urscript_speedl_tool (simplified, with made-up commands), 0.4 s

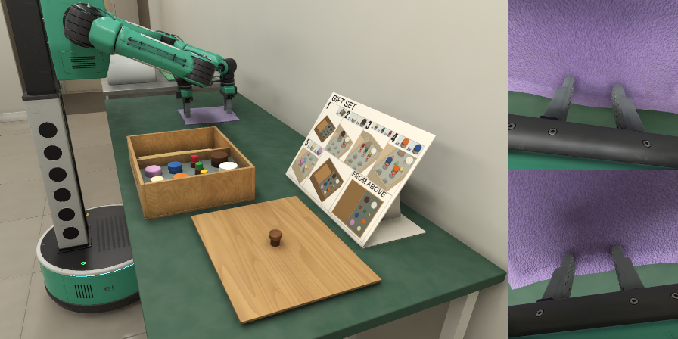R -312 527 1746, 1 100 0, 33 0 -94, 46. L -124 525 1812, -1 100 0, -32 0 95, 46. Base. Camera 544, 1 42 91, 100 -1 0

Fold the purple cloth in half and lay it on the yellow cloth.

right: speedl(in_tool([-0.002, 0.001, 0.013, 0.00, 0.00, 0.00]), a=5)
right: rq_move(148)
left: speedl(in_tool([0.001, -0.001, 0.015, 0.00, 0.00, 0.00]), a=5)
left: rq_move(148)
set_base([0.000, 0.000, 0.000])
